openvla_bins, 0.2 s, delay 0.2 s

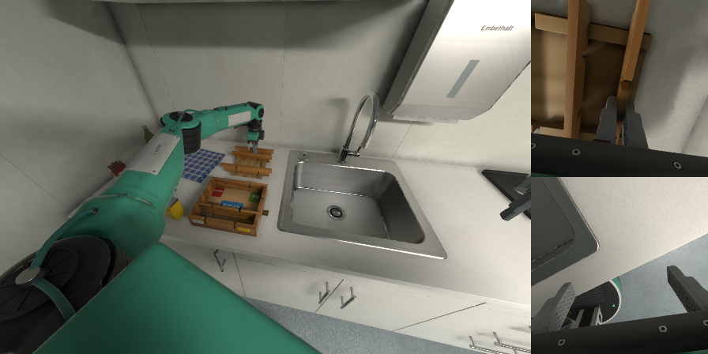R 610 106 385, 0 74 68, 87 33 -36, 110. L -52 -137 919, 0 73 68, 19 -67 72, 7. Base. Camera 556, 0 -74 -68

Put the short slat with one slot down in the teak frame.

128 128 128 128 128 128 255 126 115 112 127 131 131 0 128 128 128
